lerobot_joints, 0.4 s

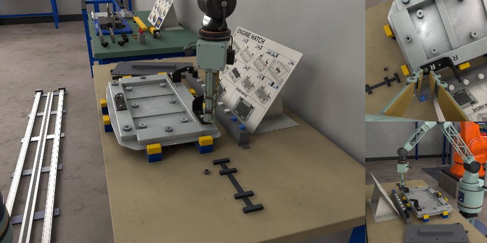R joints 0 37 101 0 43 30, 805 -1 93, -1 0 -100, 50 87 0, 22. Torso joints 22. Camera 468 -841 558, 24 84 -48, 96 -28 0
{"j1.pos": 0.1, "j2.pos": 36.5, "j3.pos": 100.5, "j4.pos": 0.1, "j5.pos": 43.3, "j6.pos": 29.6, "grip.pos": 13, "t1.pos": 21.6}

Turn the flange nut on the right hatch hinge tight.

{"j1.pos": -0.8, "j2.pos": 34.8, "j3.pos": 104.4, "j4.pos": 0.0, "j5.pos": 40.9, "j6.pos": 30.6, "grip.pos": 13, "t1.pos": 21.6}
